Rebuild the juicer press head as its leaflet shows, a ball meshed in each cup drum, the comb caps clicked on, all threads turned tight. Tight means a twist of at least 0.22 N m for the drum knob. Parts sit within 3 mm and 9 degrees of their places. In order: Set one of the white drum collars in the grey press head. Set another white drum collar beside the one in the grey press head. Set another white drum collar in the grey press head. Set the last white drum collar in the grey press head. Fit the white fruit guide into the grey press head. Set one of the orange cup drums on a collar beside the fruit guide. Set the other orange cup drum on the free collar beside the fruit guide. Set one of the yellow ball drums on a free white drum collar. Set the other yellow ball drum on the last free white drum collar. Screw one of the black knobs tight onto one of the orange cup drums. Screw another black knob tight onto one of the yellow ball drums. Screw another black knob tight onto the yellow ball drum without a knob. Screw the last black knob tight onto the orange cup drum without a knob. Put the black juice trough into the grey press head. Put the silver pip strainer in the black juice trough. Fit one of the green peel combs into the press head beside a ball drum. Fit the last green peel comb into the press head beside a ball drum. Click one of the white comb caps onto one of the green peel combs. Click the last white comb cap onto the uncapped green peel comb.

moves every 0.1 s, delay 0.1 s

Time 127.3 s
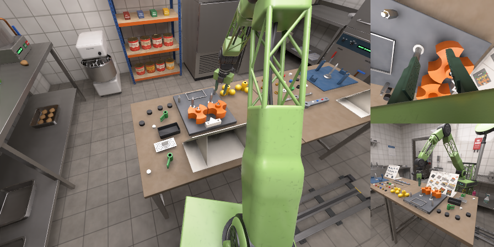C550 R560663458500600499581499442050e558513381

R543506537500497500500
R542506537500497500500
R543506537501497499500
R543506537501497499500
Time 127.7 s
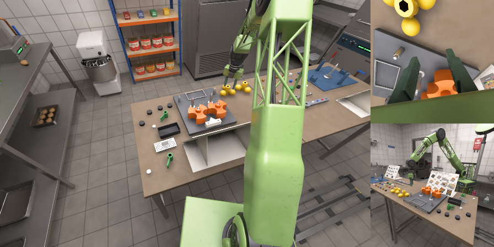C550 R579665474499600499584500446050e569523390

R543507537501496500500
R543508537500496500500
R543506536500497500500
R541507536501497500500
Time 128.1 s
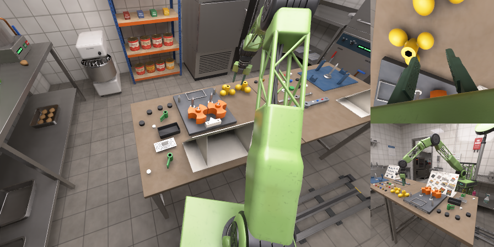C550 R597668489500600499587500451050e580536398

R539507533501497499500
R533506528501498499500
R523505521501498500500
R514502512
